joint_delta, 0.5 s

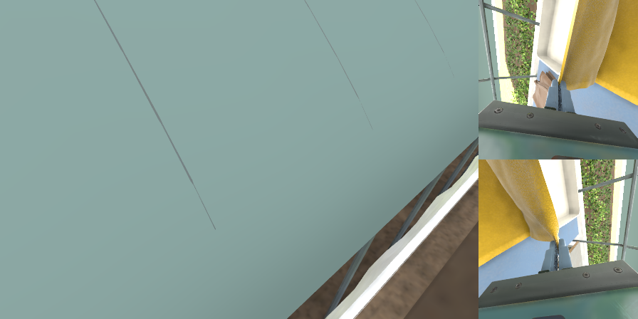R joints 101 26 -102 99 43 -68 -5, 618 -64 194, 82 3 -57, 57 2 82, 4. L joints 85 48 -82 110 38 -72 -20, 602 203 196, 82 4 -57, -57 -2 -82, 3. Torso joints 326. Base. Camera 1508 -115 1065, -58 48 -66, 62 78 2

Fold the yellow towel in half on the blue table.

R487524476573463481549496 L468522486573456470552497 B500500500
